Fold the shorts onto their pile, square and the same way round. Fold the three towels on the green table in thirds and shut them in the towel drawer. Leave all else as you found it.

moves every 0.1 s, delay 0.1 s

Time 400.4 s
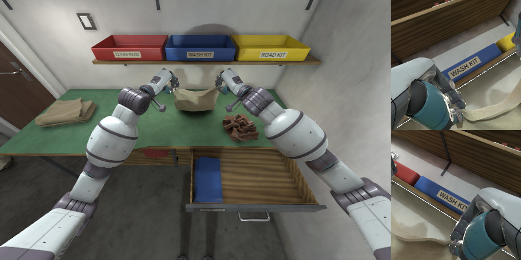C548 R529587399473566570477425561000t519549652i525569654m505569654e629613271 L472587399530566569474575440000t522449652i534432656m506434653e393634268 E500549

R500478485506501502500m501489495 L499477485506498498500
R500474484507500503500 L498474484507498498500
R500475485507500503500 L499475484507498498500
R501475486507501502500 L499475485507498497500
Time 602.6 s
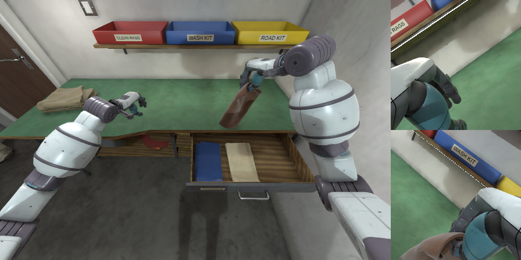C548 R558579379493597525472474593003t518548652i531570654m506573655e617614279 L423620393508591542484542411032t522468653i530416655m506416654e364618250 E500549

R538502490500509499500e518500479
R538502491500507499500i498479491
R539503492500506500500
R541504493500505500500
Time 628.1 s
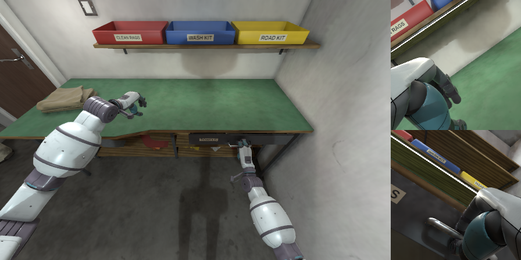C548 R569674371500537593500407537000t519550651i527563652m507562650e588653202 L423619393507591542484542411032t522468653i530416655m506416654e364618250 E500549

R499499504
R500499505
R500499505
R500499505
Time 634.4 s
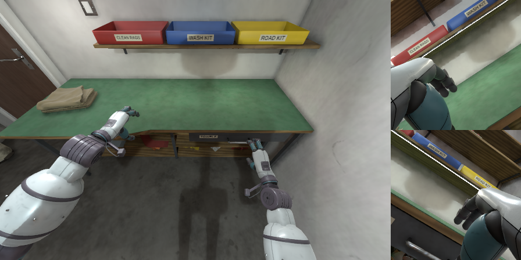C548 R573652342500561579500421561081t522508653i530609654m505608655e568651170 L423617357506581558491558419095t521500653i530385655m506384654e363626209 E500549

R500499499
hold
hold
hold
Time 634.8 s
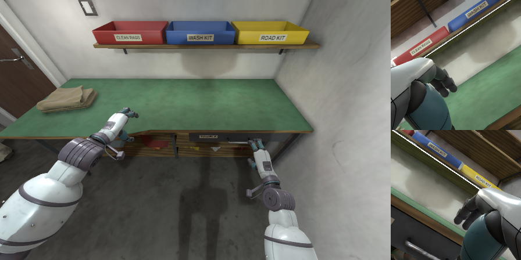C548 R573651341500562578500422562081t522508653i530609654m505608655e565651170 L423617355506581558491559420095t521500653i530385655m506384654e363626207 E500549

hold
hold
hold
hold
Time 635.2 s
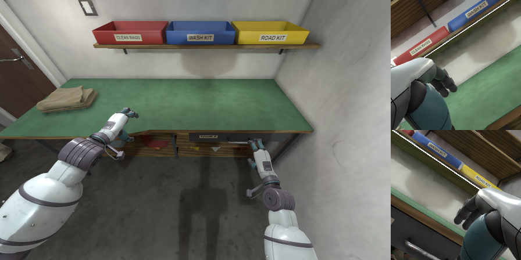C548 R573651341500562578500422562081t522508653i530609654m505608655e565651170 L423617355506581558491559419095t521500653i530385655m506384654e363626207 E500549

hold
hold
hold
hold
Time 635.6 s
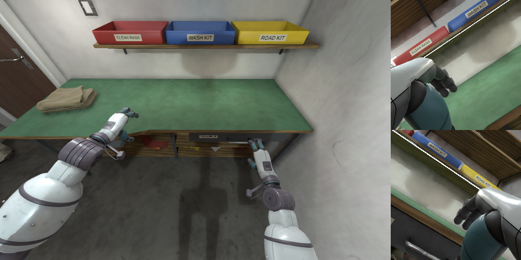C548 R573651341500562578500422562081t522508653i530609654m505608655e565651170 L423617355506581558491559419095t521500653i530385655m506384654e363626207 E500549

done
